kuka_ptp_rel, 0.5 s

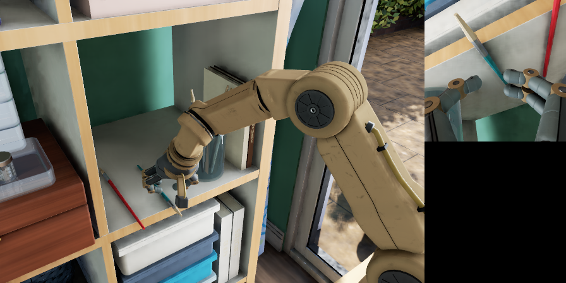R joints 73 32 95 -20 30 -49, 170 -427 31, 5 -48 -87, 93 -30 22, 22, tips 0 -22 112, 10 15 109, -10 15 109. Torso joints 396. Camera 440 102 514, -50 -69 -53, -82 57 3

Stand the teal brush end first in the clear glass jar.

PTP_REL {A1 0.36, A2 1.66, A3 -3.70, A4 2.13, A5 5.52, A6 -7.28}
GRIP(19.5)
SET_thumb({thumb_x 0.0, thumb_y 1.6, thumb_z -1.3})
